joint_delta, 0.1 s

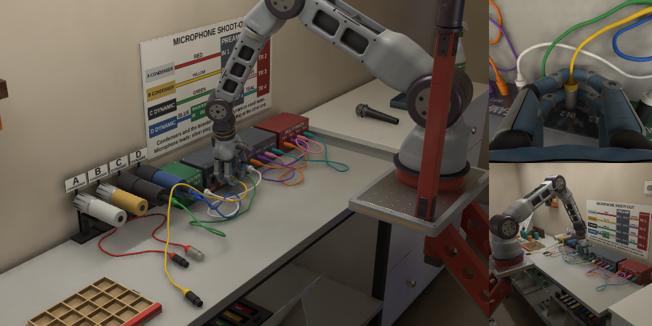R joints -8 57 96 -24 32 -63, 774 30 46, 0 -22 -98, -4 98 -22, 1, tips 19 -7 146, 18 10 146, -18 15 146, -18 -15 146. Torso joints 549. Base. Camera -308 1359 866, 56 -72 -41, -79 -62 0

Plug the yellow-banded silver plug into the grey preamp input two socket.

R502508477509512487499t500521488i500470483m500469484r500532483
